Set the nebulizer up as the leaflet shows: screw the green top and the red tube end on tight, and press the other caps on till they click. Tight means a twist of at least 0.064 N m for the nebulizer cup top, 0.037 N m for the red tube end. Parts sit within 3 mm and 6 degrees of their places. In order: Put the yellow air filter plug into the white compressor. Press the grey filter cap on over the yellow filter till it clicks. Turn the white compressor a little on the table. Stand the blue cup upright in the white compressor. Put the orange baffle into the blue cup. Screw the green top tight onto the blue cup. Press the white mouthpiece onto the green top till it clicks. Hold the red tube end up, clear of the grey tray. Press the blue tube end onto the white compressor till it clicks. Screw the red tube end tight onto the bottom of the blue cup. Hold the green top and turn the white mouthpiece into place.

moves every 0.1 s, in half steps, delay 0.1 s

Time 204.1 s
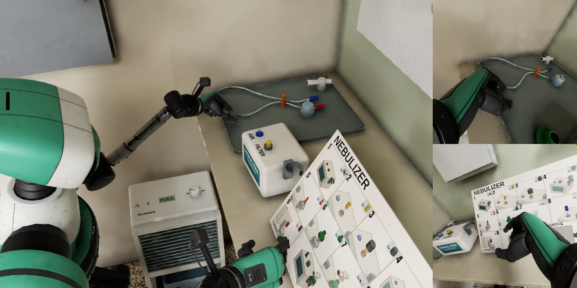C539 R514684389515551585598479496028t515517625i515576625m506544574r490540566l479539560e440683278 L499709535574567502502500400012t515473624i515435625m507456566r490460558l479460553e394726494

L515426457500518500500e534476531
L523422440500524500500e538472532
L526422431500528500500m500499499r500498499e545470528
L525422428500530500500e551468524
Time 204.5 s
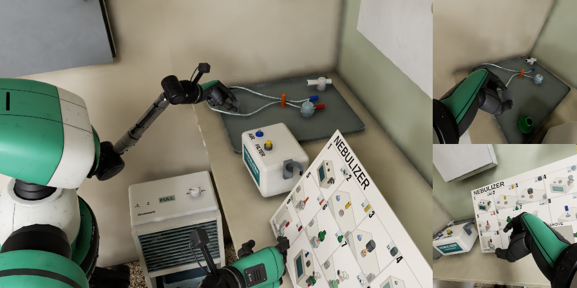C539 R514684389515551585598479496028t515517625i515576625m506544574r490540566l479539560e440683278 L502692525574567492488500401012t515473624i515435625m507456563r490459556l478459551e402721500

L526430424498532499500e552468522
L530436419499532497500
L532444414501534498500
L533450410500538500500
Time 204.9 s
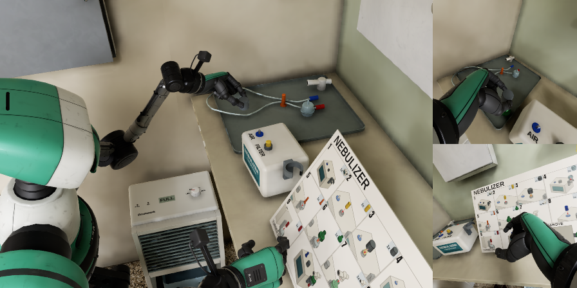C539 R514684389515551585598479496028t515517625i515576625m506544574r490540566l479539560e440683278 L508678508571567475467500406012t515473624i515435625m507455562r490457556l478459551e412715504

L534462408498538499500
L537478407498538499500
L535496412499536497500
L528510425501532498500
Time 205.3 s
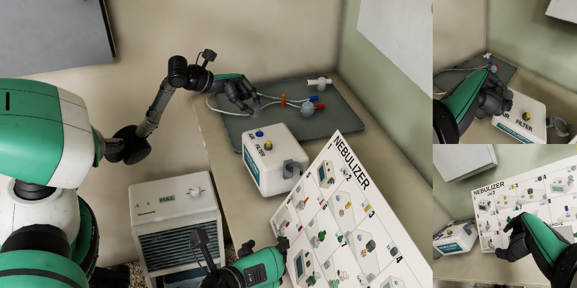C539 R514684389515551585598479496028t515517625i515576625m506544574r490540566l479539560e440683278 L515671488561567458443500418012t515473624i515435625m507455562r490457556l478459551e424710504

L517528451500520500500
L509536475498510499500
L503526492
hold
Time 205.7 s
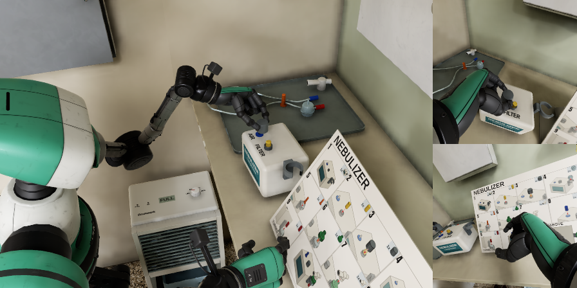C539 R514684389515551585598479496028t515517625i515576625m506544574r490540566l479539560e440683278 L518677479556566450433500426012t515473624i515435625m507455562r490457556l478459551e425713500

hold
hold
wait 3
L505502487501500498500
L512504472
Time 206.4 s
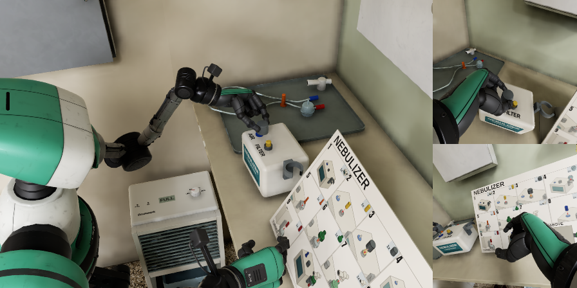C539 R514684389515551585598479496028t515517625i515576625m506544574r490540566l479539560e440683278 L518677479556566450433500426012t515473624i515435625m507455562r490457556l478459551e424714500

L516506465501500496500
L515508469
L508514482
L503518492499500497500
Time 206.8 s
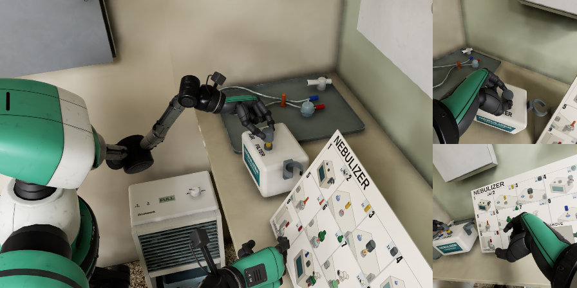C539 R514684389515551585598479496028t515517625i515576625m506544574r490540566l479539560e440683278 L521679473557565450433502426012t515473624i515435625m507455562r490457556l478459551e426715498

L498522499
L500520500
L500514500
L501506498
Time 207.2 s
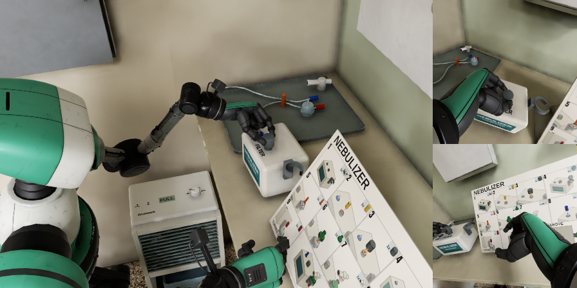C539 R514684389515551585598479496028t515517625i515576625m506544574r490540566l479539560e440683278 L521683472558564450433503426012t515473624i515435625m507455562r490457556l478459551e423717497

L500504500
L502504501
L499506502
hold
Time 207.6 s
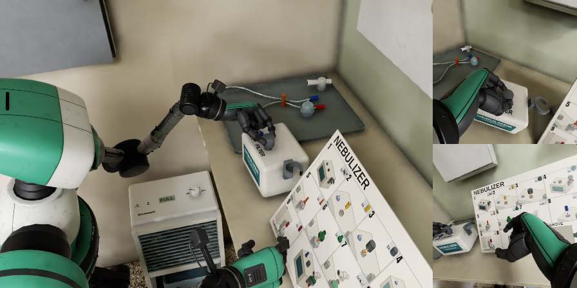C539 R514684389515551585598479496028t515517625i515576625m506544574r490540566l479539560e440683278 L522683472558564450433503426012t516472624i515435625m507455562r490457556l478459551e423717497

L499506497
L499506496
L499510497e494498506
L501514498t498479494i504523492e490500505
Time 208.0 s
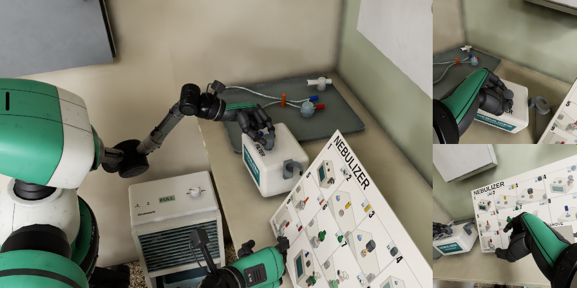C539 R514684389515551585598479496028t515517625i515576625m506544574r490540566l479539560e440683278 L521684472558564450433502426012t516472624i515435625m507455562r490457556l478459551e422718497

hold
L499502502
hold
hold
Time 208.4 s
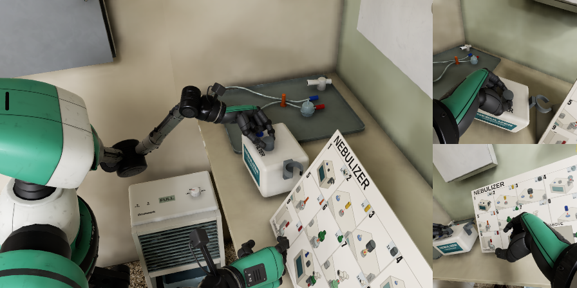C539 R514684389515551585598479496028t515517625i515576625m506544574r490540566l479539560e440683278 L521685472558564450433503426013t514473624i515435625m507455562r490457556l478459551e421718497

Lt502478492i504521492
hold
L500502500t502473491i504525490
L502508501t503462483i505536482m500500501
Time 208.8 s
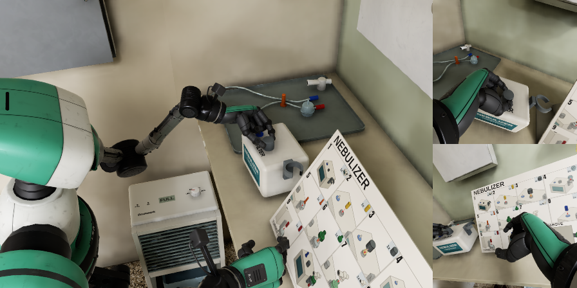C539 R514684389515551585598479496028t515517625i515576625m506544574r490540566l479539560e440683278 L521685472558564450433502426013t515473624i516436625m507455562r490457556l478459551e421718497

L502514501t504461482i506537480
L502520501t504460481i507538480
L502524501501500503500
L504530499
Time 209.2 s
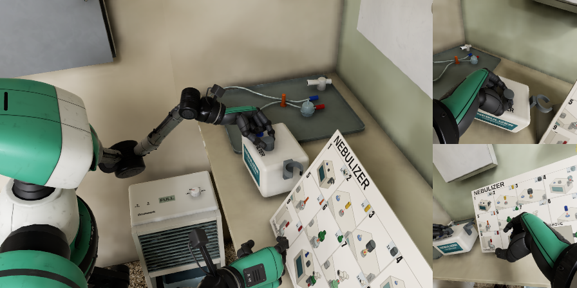C539 R514684389515551585598479496028t515517625i515576625m506544574r490540566l479539560e440683278 L521686472559564450433503426011t518472624i516435625m507455563r490457556l478459551e420718497

L504534499
L504534499
Lt499461482m500500499
hold
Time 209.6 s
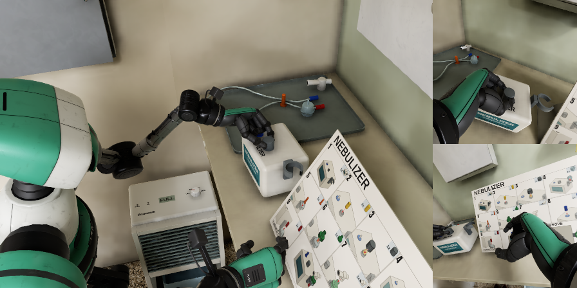C539 R514684389515551585598478496028t515517625i515576625m506544574r490540566l479539560e440683278 L521687472559563450433504426011t523471623i516435625m507455563r490457556l478459551e418719497

hold
hold
L507516498
L507506498
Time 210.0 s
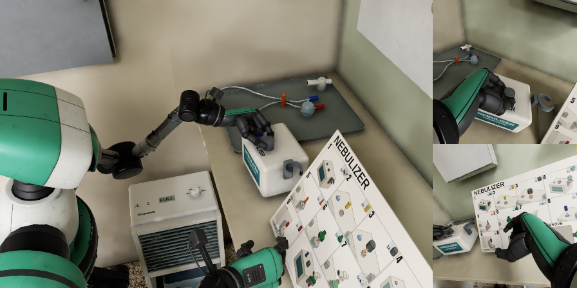C539 R514684389515551585598479496028t515517625i515576625m506544574r490540566l479539560e440683278 L521687472559563450433504426011t524471623i516435625m507455562r490457556l478459551e418719497

L507496498
L504492499
L503492499
hold
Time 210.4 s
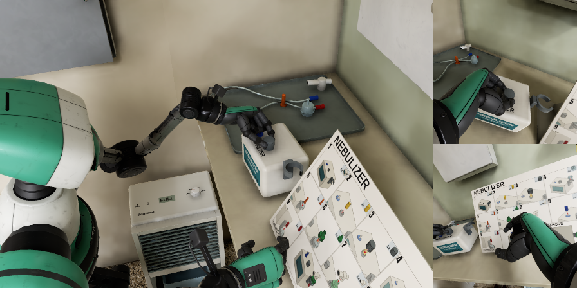C539 R514684389515551585598479496028t515517625i515576625m506544574r490540566l479539560e440683278 L521686472557565450433503426011t521472624i515436625m507455562r490457556l478459551e421718497

Lt501461482
hold
Lt501463483i508537481
L502502501t500465485i507534484
